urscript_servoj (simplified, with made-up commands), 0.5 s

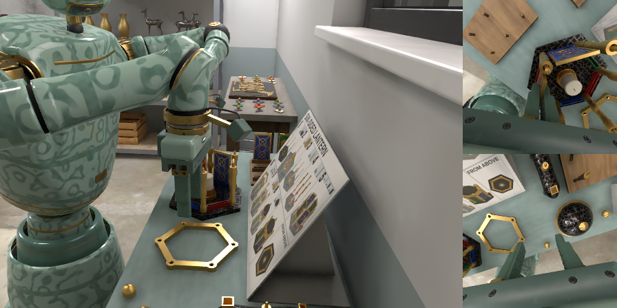R joints 112 59 -84 99 138 -125 82, 539 -333 222, 1 0 -100, 3 -100 0, 52. L joints 122 31 -111 127 118 -85 157, 412 105 122, 1 0 -100, 64 -77 0, 4. Torso joints 184. Base. Camera 709 -824 516, -19 91 -38, 98 22 3
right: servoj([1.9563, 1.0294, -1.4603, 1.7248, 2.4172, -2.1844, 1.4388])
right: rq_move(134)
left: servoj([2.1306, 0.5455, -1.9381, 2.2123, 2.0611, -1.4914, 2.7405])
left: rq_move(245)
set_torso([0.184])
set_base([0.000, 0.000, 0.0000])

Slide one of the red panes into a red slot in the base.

left: servoj([2.0898, 0.5422, -1.9556, 2.2074, 2.0047, -1.4752, 2.7364])
left: rq_move(255)
set_base([0.000, 0.000, 0.0002])
